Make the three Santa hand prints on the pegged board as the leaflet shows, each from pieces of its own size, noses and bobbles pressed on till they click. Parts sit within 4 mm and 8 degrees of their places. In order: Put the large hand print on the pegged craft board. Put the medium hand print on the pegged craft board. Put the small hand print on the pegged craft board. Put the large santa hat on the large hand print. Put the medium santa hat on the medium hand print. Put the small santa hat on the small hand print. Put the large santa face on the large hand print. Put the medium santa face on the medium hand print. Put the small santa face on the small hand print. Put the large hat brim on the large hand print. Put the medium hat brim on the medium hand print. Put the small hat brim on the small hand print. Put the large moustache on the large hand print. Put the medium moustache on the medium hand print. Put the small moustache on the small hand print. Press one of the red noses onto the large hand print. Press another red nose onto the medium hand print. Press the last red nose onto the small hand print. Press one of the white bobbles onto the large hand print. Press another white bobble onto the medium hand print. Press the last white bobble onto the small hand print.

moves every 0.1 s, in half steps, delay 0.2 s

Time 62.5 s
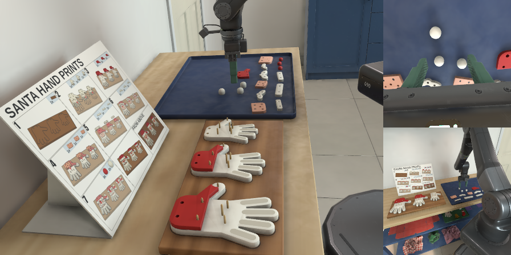C527 R524613551500600499510501600068e571480518

R528506599500498500500
R524508590500498500500
R520512570502498502500
R513516547
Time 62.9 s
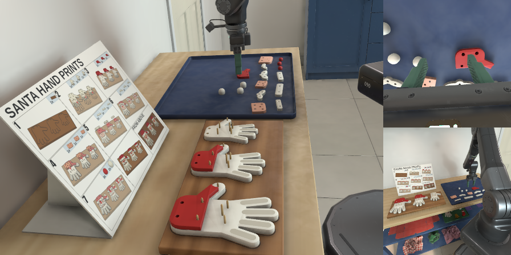C527 R529614571500600499508501600068e573484532

R509512525
hold
R502498500500500500500
R502498498
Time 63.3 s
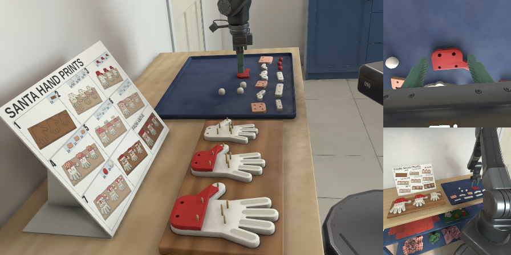C527 R532617582500600500507500600068e574487539

hold
hold
hold
R502498496
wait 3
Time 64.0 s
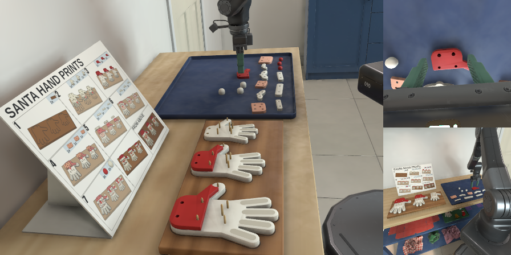C527 R532618582500600500507500600068e574487539

R502510500
R502522500
R502526500
R502524498
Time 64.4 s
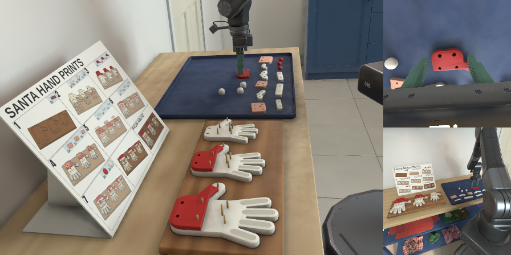C527 R533619582500600500507500600068e573488540

R504514498
hold
hold
R500498500500500500496
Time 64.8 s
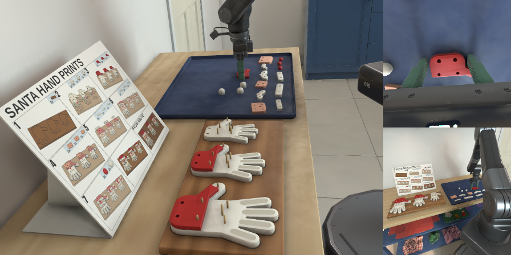C527 R533624582500600500507500600068e571491541

hold
R502498498
hold
R502498498500500500496
hold
